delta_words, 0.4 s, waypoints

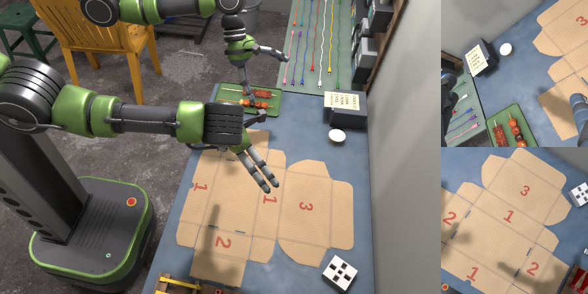R 51 663 476, 41 91 5, 39 -13 -91, 126, tips 0 -102 127, 12 101 129, -12 101 129. L 109 650 755, 64 76 -13, -64 43 -63, 126, tips 0 75 145, 12 -74 147, -12 -74 147. Base. Camera 1684, -3 79 61, 100 4 0

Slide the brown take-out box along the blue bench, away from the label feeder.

R right 23 up 24 near 75 tipaway 13 cw 28 tipright 8t500499499i500501500m500501500 L right 13 up 26 near 113 tipnear 28 ccw 22 tipleft 15 B500500500
